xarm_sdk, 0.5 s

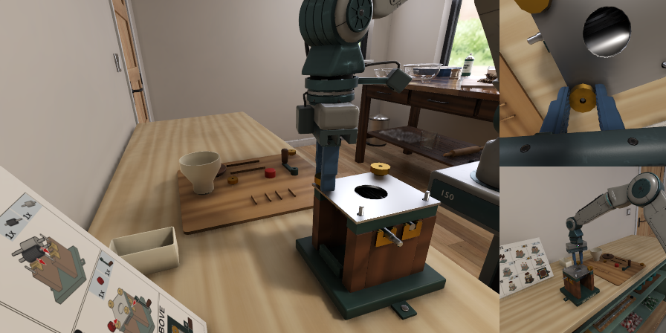R 606 38 154, 0 0 -100, 32 95 0, 27. Base. Camera 824 374 342, -25 -89 -39, -95 30 -6
arm.set_servo_cartesian([606.2, 38.5, 154.3, -179.8, 0.1, 161.2])
arm.set_gripper_position(210)
base.move(0.0, 0.0, 0.0)

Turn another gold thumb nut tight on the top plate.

arm.set_servo_cartesian([605.8, 39.6, 155.2, -180.1, 0.1, 111.8])
arm.set_gripper_position(0)
